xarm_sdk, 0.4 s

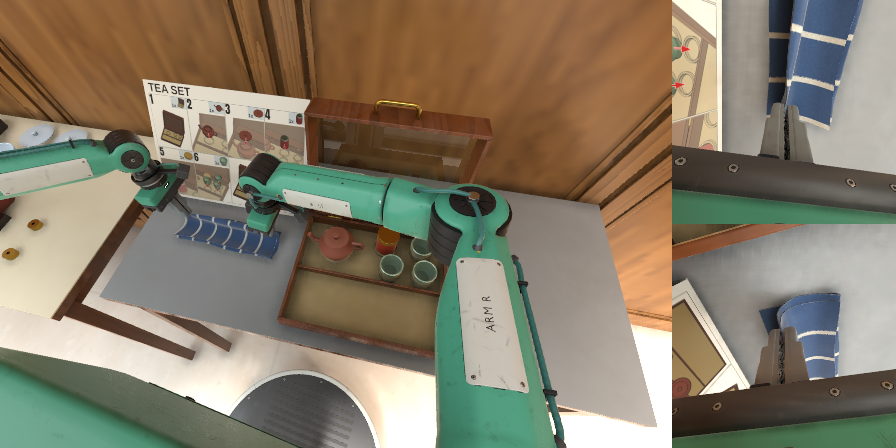R 507 189 846, -2 15 -99, -100 -6 1, 3. L 489 424 847, 0 -17 -99, -100 -5 1, 2. Base. Camera 193 -109 1507, 49 19 -85, 32 -95 -2
right.set_servo_cartesian([506.8, 188.9, 846.3, 179.2, 8.7, -87.0])
right.set_gripper_position(22)
left.set_servo_cartesian([488.9, 423.9, 846.9, 179.4, -9.8, -87.0])
left.set_gripper_position(16)
base.move(0.0, 0.0, 0.0)

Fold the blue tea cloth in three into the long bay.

right.set_servo_cartesian([515.5, 189.0, 824.4, 179.6, 8.9, -86.9])
right.set_gripper_position(45)
left.set_servo_cartesian([498.3, 424.4, 825.2, 179.7, -9.5, -87.1])
left.set_gripper_position(0)
base.move(0.1, 0.1, 0.0)
